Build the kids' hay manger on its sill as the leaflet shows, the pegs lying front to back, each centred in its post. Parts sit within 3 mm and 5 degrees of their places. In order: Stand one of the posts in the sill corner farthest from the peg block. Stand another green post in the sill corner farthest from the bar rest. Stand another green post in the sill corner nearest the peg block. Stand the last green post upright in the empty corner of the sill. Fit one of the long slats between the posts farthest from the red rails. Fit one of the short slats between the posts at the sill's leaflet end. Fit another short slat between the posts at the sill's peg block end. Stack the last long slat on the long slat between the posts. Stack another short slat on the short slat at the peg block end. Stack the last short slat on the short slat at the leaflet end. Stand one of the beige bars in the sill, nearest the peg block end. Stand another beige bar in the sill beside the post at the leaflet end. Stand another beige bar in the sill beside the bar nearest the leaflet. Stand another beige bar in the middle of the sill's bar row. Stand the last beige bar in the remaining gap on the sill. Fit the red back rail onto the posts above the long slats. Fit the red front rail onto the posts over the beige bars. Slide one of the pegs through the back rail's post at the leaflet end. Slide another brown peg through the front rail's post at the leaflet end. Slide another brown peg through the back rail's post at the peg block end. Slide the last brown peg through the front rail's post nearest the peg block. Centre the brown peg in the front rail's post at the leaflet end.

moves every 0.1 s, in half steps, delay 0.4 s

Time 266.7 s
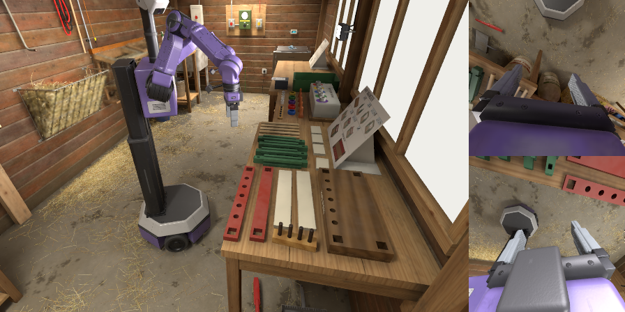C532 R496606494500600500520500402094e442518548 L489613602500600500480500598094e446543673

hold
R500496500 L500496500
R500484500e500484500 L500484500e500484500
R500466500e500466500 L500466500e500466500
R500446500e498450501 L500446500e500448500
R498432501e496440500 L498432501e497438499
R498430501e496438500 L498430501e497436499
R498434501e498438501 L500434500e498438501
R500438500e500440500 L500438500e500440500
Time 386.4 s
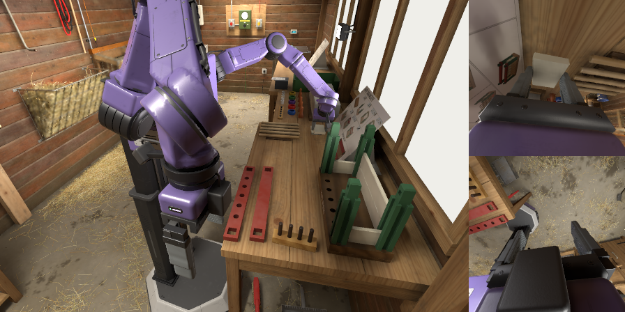C532 R488580316500600500467500406094e468491390 L609641545509588546402500520055e542539535

L494366398466510491500e445432533
L492370383463512490500
L491378371461514491500
L489388361461520491500
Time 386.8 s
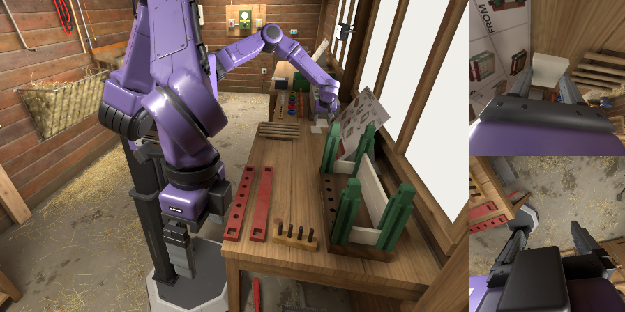C532 R488580316500600500467500406094e468491390 L609625537514592536403506523055e535528540

L488398353458526490500
L486408344460532489500
L486414338459534487500
L484424334460536485500
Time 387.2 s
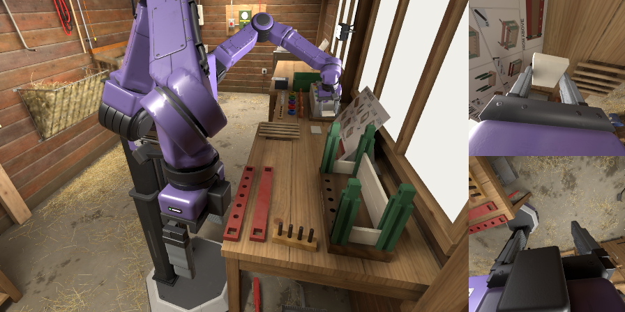C532 R487580316500600500467500406094e468491390 L608606519521597516405516527055e528521545

L485430332460538483500
L482438329461540480500
L483444326460540478500e515508489
L480452325459540476500e521508482
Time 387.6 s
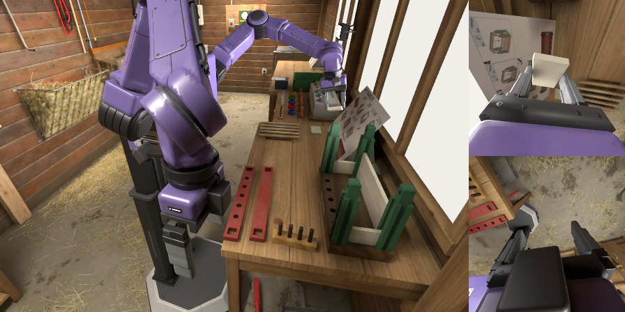C532 R487580316500600500467500406094e468491390 L606593495527596492412528538055e525519547

L482456324460540474500
L479464323460540474500
L479468323461538471500
L479474323460538469500
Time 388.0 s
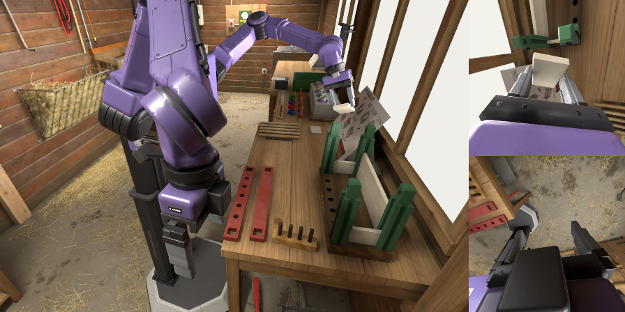C532 R487580316500600500467500406094e468491390 L603584469533589467425546548055e527520546

L477476324460536468500
L477482324459534466500
L475486325458532464500e543518424
L476492327459530461500e538502402
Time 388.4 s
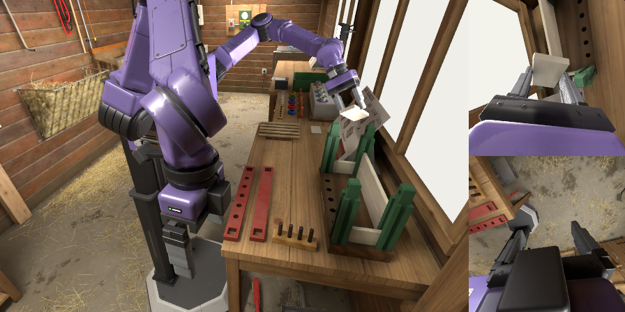C532 R487580316500600500467500406094e468491390 L600579443536575444443565551055e532522540

L473500329457530462500e518458361
L472506331457528462500
L471510336454526461500
L476518342452522464500
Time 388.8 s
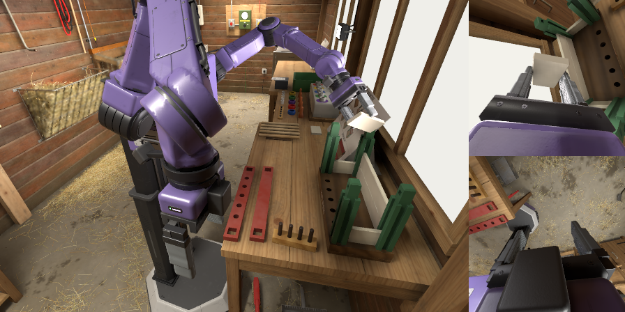C532 R487580316500600500467500406094e468491390 L598577420537558427462581545055e537525533

L480526349449516468500
L481536373450514476500
L484538400456510484500
L487536436469506490500
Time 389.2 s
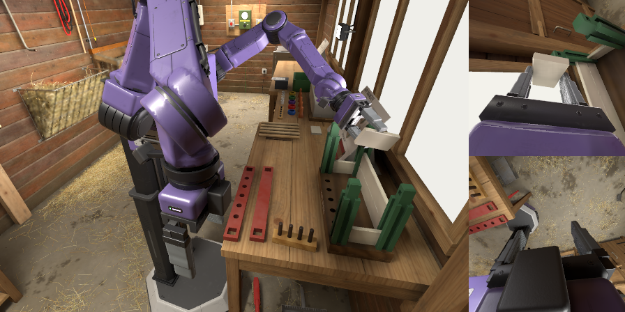C532 R487580316500600500467500406094e468491390 L593577394533533412485594529055e540520511

L489530461
L493520479
L496512491
hold
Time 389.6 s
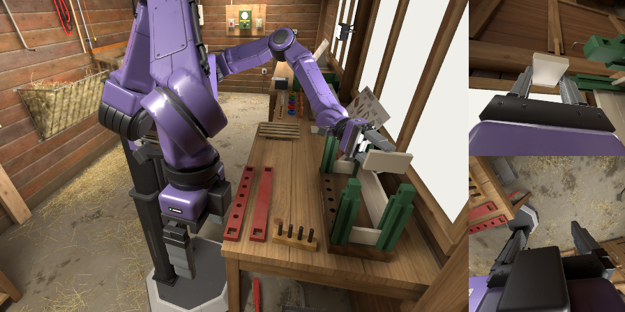C532 R488580316500600500467500406094e468491390 L591583374529504404499600504055e545536491

hold
hold
hold
hold
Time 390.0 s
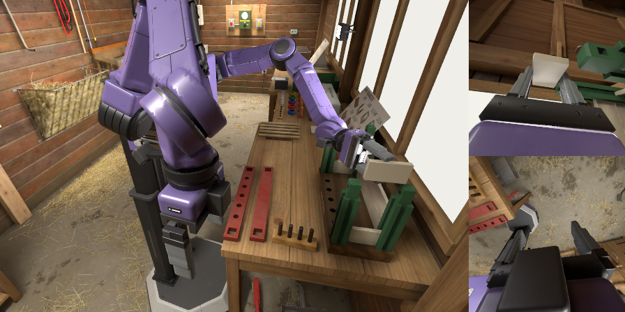C532 R487580316500600500467500406094e468491390 L590585372528501404500600501055e545539489

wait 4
L497500503498500501500
L497502503
L497512503
L497522503
L499534503
L500542500
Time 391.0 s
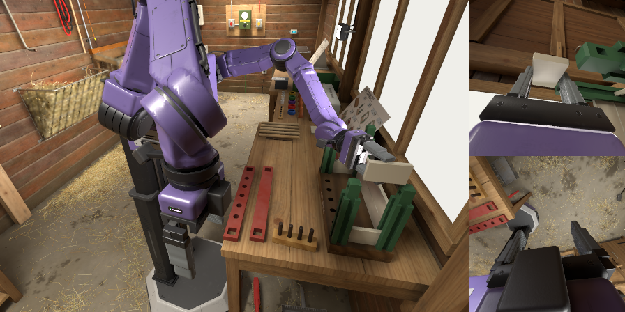C532 R487580316500600500467500406094e468491390 L590586372528501404500600500055e545540489

L500548500
L500550500
L500546500
L500540500
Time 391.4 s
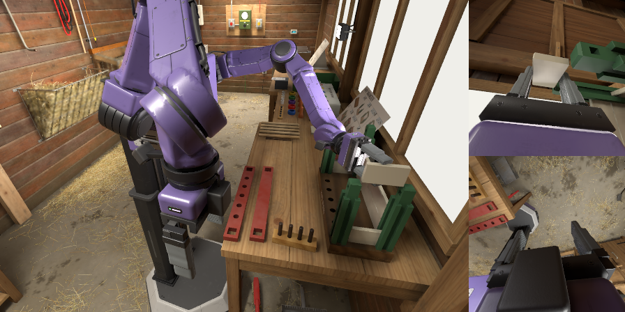C532 R487580316500600500467500406094e468491390 L589588372528500404499600500055e546542489

L500534500
L498534501
L498536501
L498544501
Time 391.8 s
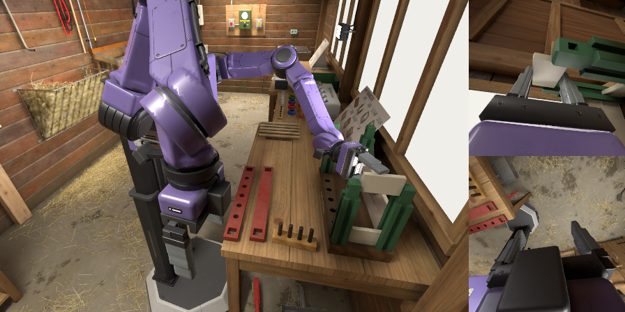C532 R487580316500600500467500406094e468491390 L589596372528500404500600500055e546547487

L500554500
L501564502
L501572502
L501576502
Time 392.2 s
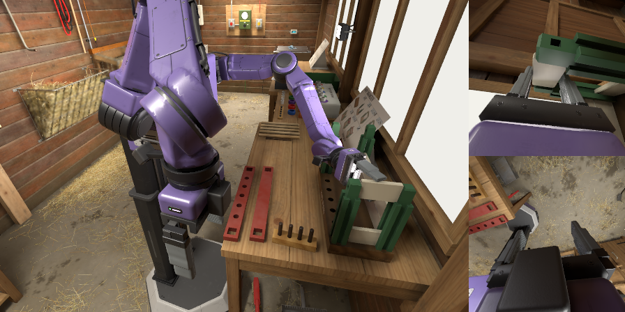C532 R487580316500600500467500406094e468491390 L589601372528500404499600500055e546551486

L498578501
L498574501
L498556501
L500536500
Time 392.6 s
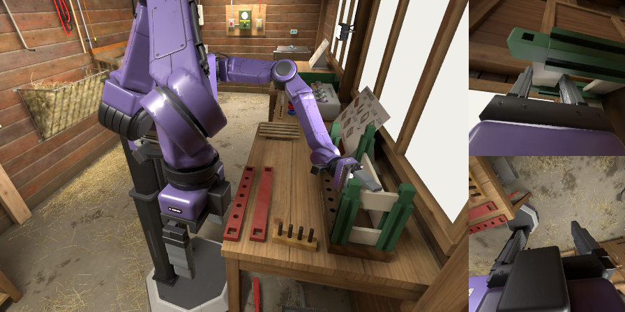C532 R487580316500600500467500406094e468491390 L590611372528500404500600500055e546560483

L500518500
hold
hold
hold
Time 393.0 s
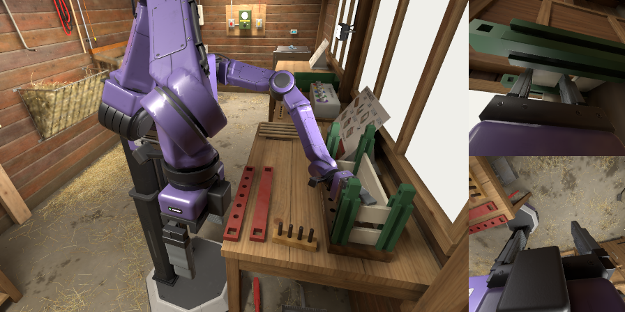C532 R488580316500600500467500406094e468491390 L589622372528500404500600500055e544568481

hold
L500500500500502500510
L500500500500502500506
L501502502
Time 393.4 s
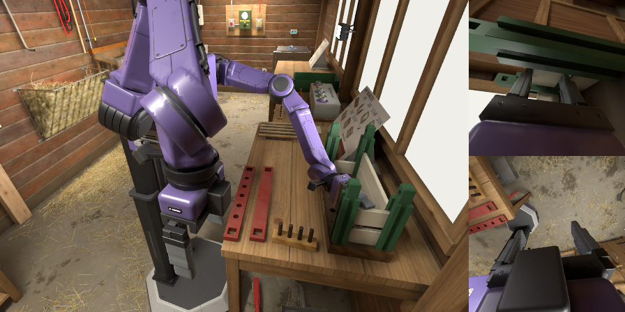C532 R487580316500600500467500406094e468491390 L589624372528500404500600500055e543569481

hold
L500504500
L499504503
L497502508
L494500516
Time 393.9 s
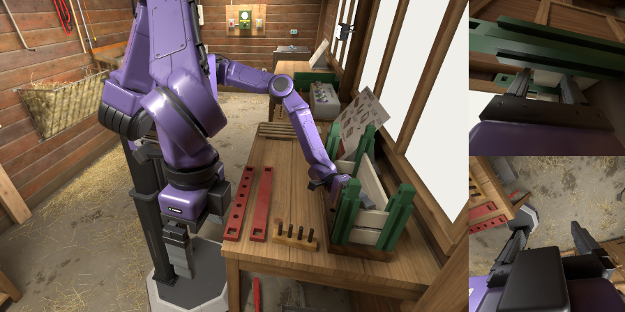C532 R487580316500600500467500406094e468491390 L590624372528500404500600500061e543569481

L493500525
L491496534
L486480552e520458546
L478464573
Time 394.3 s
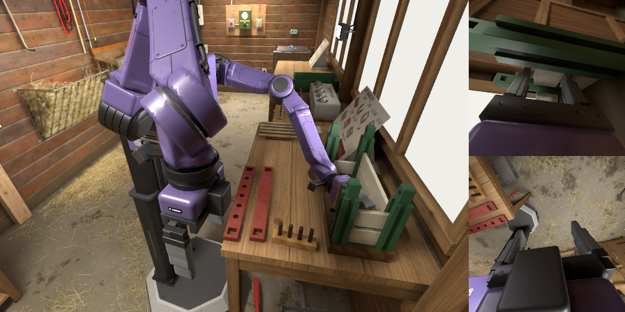C532 R487580316500600500467500406094e468491390 L589624373527500404499600500061e544569481

L462466598507500501500
L448478619517498504507
L439492640525498507500
L439500654531496510500
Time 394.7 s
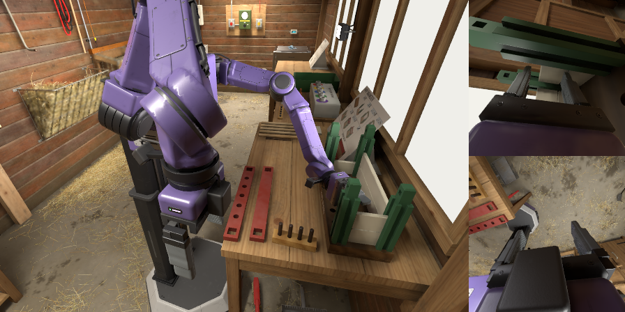C532 R488580316500600500467500406094e468491390 L588623378528500404500600500061e546564487

L445506664535496511500e488400617
L454510669538496512500e475396607
L465514673541496513500
L476516674543496514500
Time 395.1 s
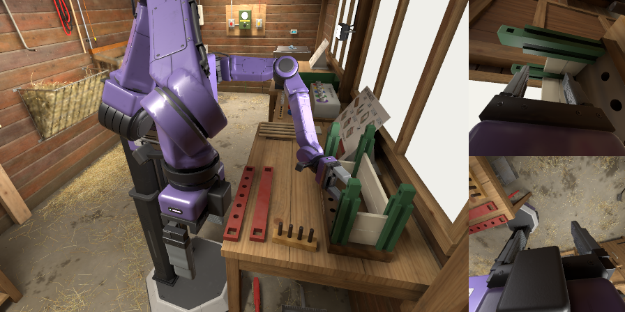C532 R488580316500600500467500406094e468491390 L582620393529507404498600507068e549554500

L486516677545494513500
L494518680546494515500
L503520680548494514500e438412558
L509522680548492516500e440416537
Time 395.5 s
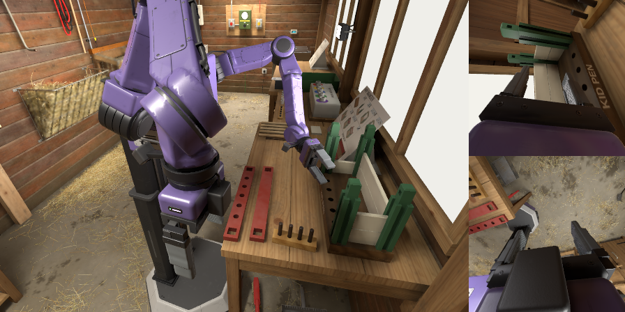C532 R487580316500600500467500406094e468491390 L575621418530526408492596525068e547539517

L517522678548488520500e446418511
L524522679546484526500e453422483
L531522679545478528500e465430454
L536522681544474531500e479442428
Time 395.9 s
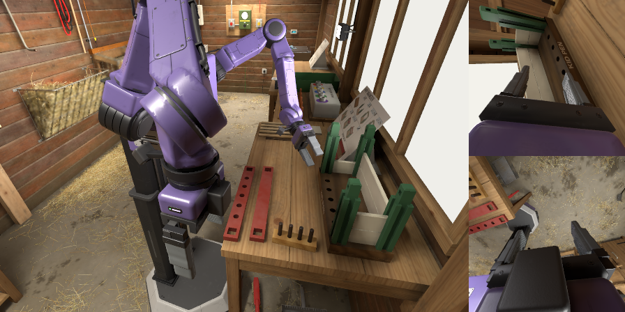C532 R487580316500600500467500406094e468491390 L573624448530551419484586549068e536522531

L540520679544470531500e492456412
L545520677544466531500e506476404
L548518673544464531500e518496402
L551520670543460529500e529516406
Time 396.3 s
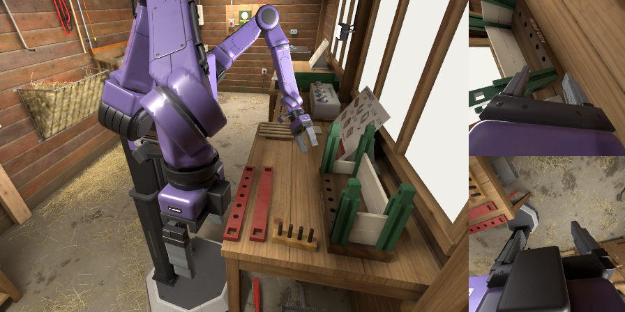C532 R487580316500600500467500406094e468491390 L576627474527572436470570565068e530511527

L554518668543458527500e536536414
L556520668544456525500e542554422
L559520664543454523500e547570433
L563520662544452520500
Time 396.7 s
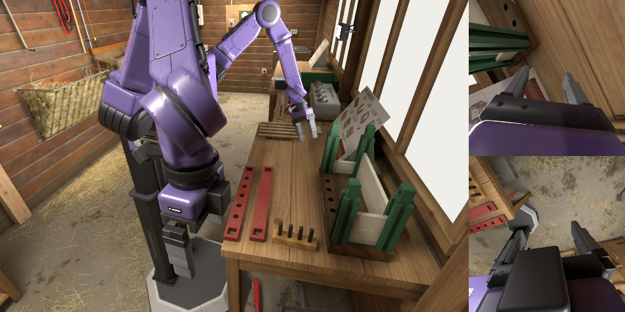C532 R487580316500600500467500406094e468491390 L583631501523588458449548571068e532509513

L567520658543450518500
L571520657544448516500
L573520651544448511500
L575522646543448507500
